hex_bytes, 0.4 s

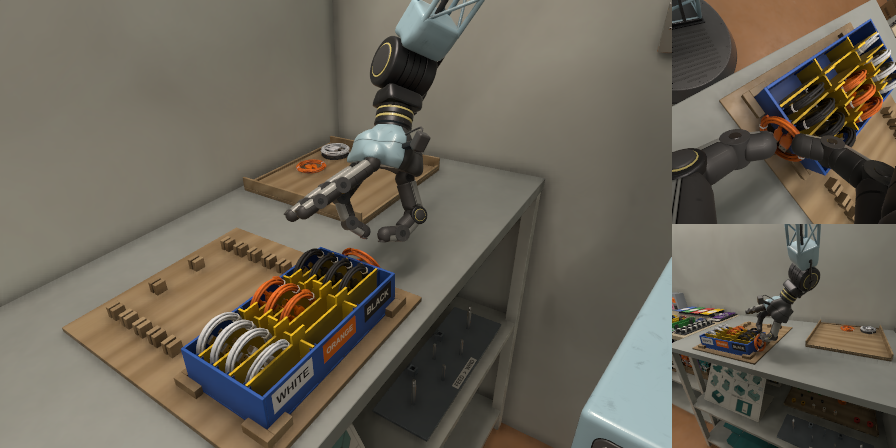R 37 382 634, -22 78 -58, -90 -40 -19, 13, tips 0 -19 158, 30 125 157, 0 17 160, -30 125 157. Base. Camera 1339, -3 49 87, 100 5 0

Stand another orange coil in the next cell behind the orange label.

8208B47D296A6A7501E92800800800800800800800800800800800800800800800
